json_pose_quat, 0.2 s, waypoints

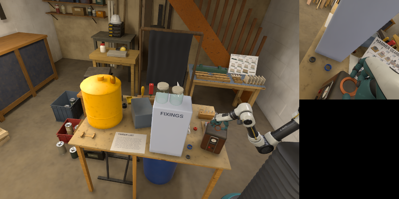R 443 -281 242, 0 -1 -100, 91 -41 0, 24, tips 17 20 107, 17 73 109, 6 45 65, -10 43 57, -21 41 52. Base. Camera 941 549 1038, -2 -82 -57, -100 -2 5
{"arm": {"position": [0.443, -0.281, 0.242], "rotation": [0.002, 0.838, 0.545, -0.002], "gripper": 0.024, "thumb": [0.017, 0.020, 0.107], "index": [0.017, 0.073, 0.109], "middle": [0.006, 0.045, 0.065], "ring": [-0.010, 0.043, 0.057], "little": [-0.021, 0.041, 0.052]}, "base": [0.000, 0.000, 0.000]}

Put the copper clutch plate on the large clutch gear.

{"arm": {"position": [0.455, -0.291, 0.241], "rotation": [0.008, 0.808, 0.588, -0.023], "gripper": 0.009, "thumb": [0.016, 0.024, 0.106], "index": [0.017, 0.068, 0.107]}}
